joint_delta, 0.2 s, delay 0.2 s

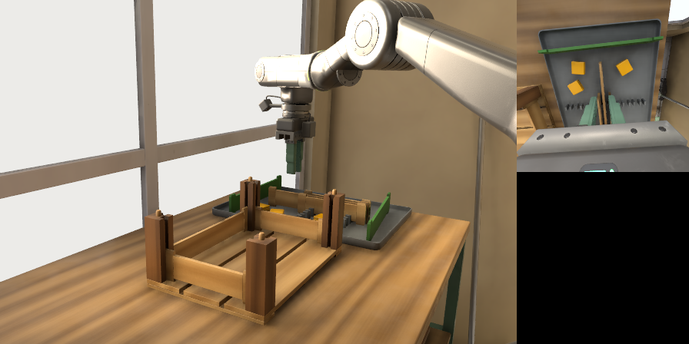R joints -5 80 11 0 89 -32, 839 9 109, 0 0 -100, 61 -79 0, 21. Torso joints 484. Base. Camera -106 479 331, 91 -36 -22, -37 -93 2

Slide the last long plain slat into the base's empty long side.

R500508505500489505500 B500500500
